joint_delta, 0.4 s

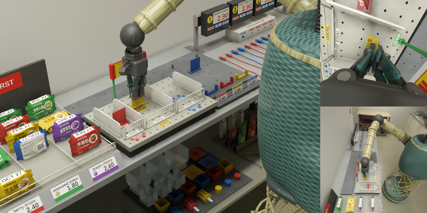R joints 121 4 54 98 -59 -57 -13, 666 164 63, 0 0 -100, 100 -4 0, 3. Torso joints 613. Camera -570 1155 975, 64 -57 -52, -68 -73 -4

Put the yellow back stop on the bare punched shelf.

R496497495500496507501497
